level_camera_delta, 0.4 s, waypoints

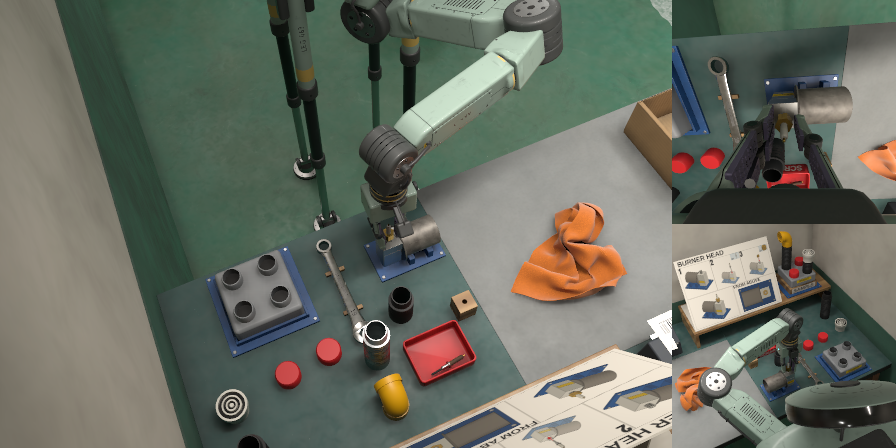R 23 1074 594, 0 100 0, 95 0 33, 26. Camera 1184, -6 87 50, 100 7 0

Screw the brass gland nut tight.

R500500500500398500500
